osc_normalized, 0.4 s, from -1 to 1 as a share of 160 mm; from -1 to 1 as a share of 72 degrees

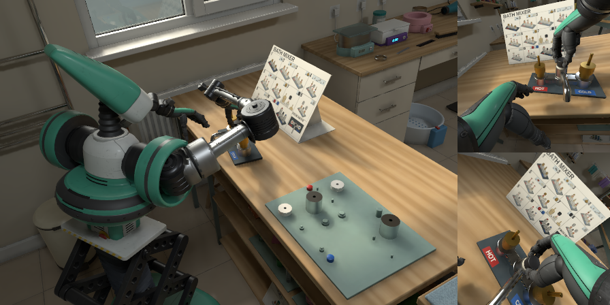R 601 -100 110, 0 3 -100, 95 -30 -1, 22, tips 15 29 124, 24 65 125, 7 67 125, -10 43 56, -22 42 51. L 529 54 73, -6 -46 -89, -97 23 -5, 96, tips 15 12 123, 21 -106 124, 4 -106 125, -13 -107 122, -28 -104 102. Base. Camera -527 -834 927, 67 47 -58, 51 -85 -10

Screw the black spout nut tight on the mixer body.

[0.015, -0.006, -0.002, -0.006, -0.002, -0.630, 0.84, 0.000, 0.000, 0.000, 0.000, 0.000, 0.000, 0.000, 0.000, 0.000, 0.000, 0.000, 0.000, 0.000, 0.000, 0.000, 0.000, 0.000, 0.000, 0.000, 0.000, 0.000, -1.00, 0.000, 0.000, 0.000, 0.000, 0.000, 0.000, 0.000, 0.000, 0.000, 0.000, 0.000, 0.000, 0.000, 0.000, 0.000, 0.000, 0.000, 0.000]
